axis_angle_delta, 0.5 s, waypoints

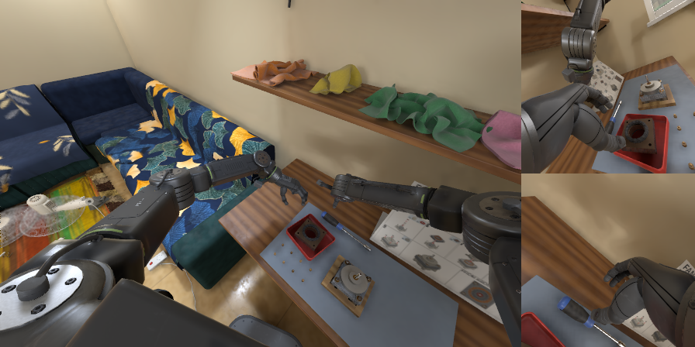R 625 -135 172, 0 0 -100, 89 -46 0, 48, tips 13 9 105, 20 70 105, 5 70 106, -8 34 55, -18 33 50. L 532 33 212, -22 -37 -90, -13 93 -35, 49, tips 13 -8 104, 20 -70 106, 5 -70 105, -8 -34 55, -18 -33 50. Base. Camera 132 27 753, 66 23 -71, 33 -94 0

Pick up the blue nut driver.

right position: 0.3 0.2 -13.0; rotation: -0.04 0.30 0.95 0.5; gripper: 4.8; thumb: 0.0 0.0 0.0; index: 0.0 0.0 0.0; middle: 0.0 0.0 0.0; ring: 0.0 0.0 0.0; little: 0.0 0.0 0.0
left position: 0.0 0.0 0.0; gripper: 5.0; thumb: 0.0 0.0 0.0; index: 0.0 0.0 0.0; middle: 0.0 0.0 0.0; ring: 0.0 0.0 0.0; little: 0.0 0.0 0.0
base: 0.0 0.0 0.0
